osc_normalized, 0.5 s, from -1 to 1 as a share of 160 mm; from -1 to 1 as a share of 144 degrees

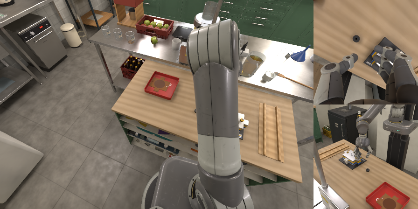R 567 -22 1004, 0 -1 -100, 43 -90 0, 45, tips 0 -35 176, 30 32 178, 0 33 178, -30 32 178. Base. Camera 8 175 1729, 53 14 -83, 26 -97 0

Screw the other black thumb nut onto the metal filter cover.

[0.016, 0.174, -0.002, -0.002, 0.002, 0.420, 0.42, 0.000, 0.000, 0.000, 0.000, 0.000, 0.000, 0.000, 0.000, 0.000, 0.000, 0.000, 0.000, 0.000, 0.000, 0.000]
